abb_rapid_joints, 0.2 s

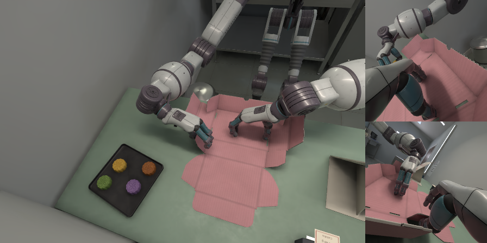R joints 79 25 -7 59 85 -90 -67, 894 -271 937, 12 44 -89, 27 85 46, 39, tips 21 28 153, 30 88 155, 6 87 155. L joints 108 23 -84 82 95 -55 -40, 801 -103 904, 16 1 -99, 0 100 1, 91, tips 22 -3 153, 30 -115 154, 6 -113 155. Torso joints 413. Base. Camera 1261 -118 1654, -49 -29 -82, -32 94 -14
T_ROB_R: MoveAbsJ [79.4,24.8,-7.1,59.4,85.3,-90.0,-67.4], vmax, fine, tool0;
T_ROB_R: g_MoveTo 39.2;
T_ROB_R: Set_thumb [21.1,28.0,153.3];
T_ROB_R: Set_index [30.0,87.8,154.6];
T_ROB_R: Set_middle [5.9,87.3,154.6];
T_ROB_L: MoveAbsJ [108.4,23.1,-84.3,81.7,94.6,-55.0,-39.8], vmax, fine, tool0;
T_ROB_L: g_MoveTo 90.7;
T_ROB_L: Set_thumb [21.8,-2.9,153.3];
T_ROB_L: Set_index [29.6,-114.8,154.4];
T_ROB_L: Set_middle [5.9,-113.2,154.6];
Set_torso [413.0];
Set_base [0.0,0.0,0.0];

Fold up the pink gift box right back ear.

T_ROB_R: MoveAbsJ [84.3,24.3,-12.7,56.2,81.5,-94.3,-64.9], vmax, fine, tool0;
T_ROB_R: g_MoveTo 30.3;
T_ROB_R: Set_thumb [21.6,36.2,152.3];
T_ROB_R: Set_index [30.0,83.0,154.1];
T_ROB_R: Set_middle [5.9,85.3,154.6];
T_ROB_L: MoveAbsJ [108.6,22.4,-85.3,81.1,93.5,-55.5,-39.1], vmax, fine, tool0;
T_ROB_L: g_MoveTo 91.7;
T_ROB_L: Set_thumb [21.8,-3.0,153.4];
T_ROB_L: Set_index [30.6,-116.0,154.4];
T_ROB_L: Set_middle [5.9,-112.9,154.6];
Set_base [-0.1,0.0,0.0];
